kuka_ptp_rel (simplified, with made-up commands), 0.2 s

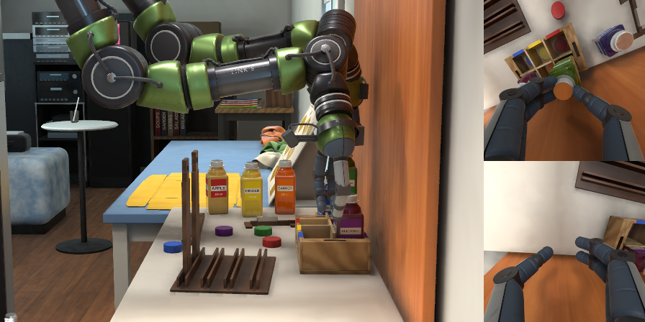R joints -2 19 81 -35 -92 -103, 595 -258 160, -1 7 -100, -19 98 7, 32, tips 0 -25 145, 12 24 147, -12 24 146. L joints -21 32 68 -35 -93 -104, 648 61 211, -4 -7 -100, 51 86 -8, 20, tips 0 19 144, 12 -18 147, -12 -18 147. Torso joints 771. Base. Camera 475 -1487 425, -2 99 -15, 100 2 0

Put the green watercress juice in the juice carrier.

R: GRIP(31.4)
L: PTP_REL {A1 -0.06, A2 0.04, A3 -0.44, A4 0.00, A5 0.30, A6 0.28}
L: GRIP(5.1)
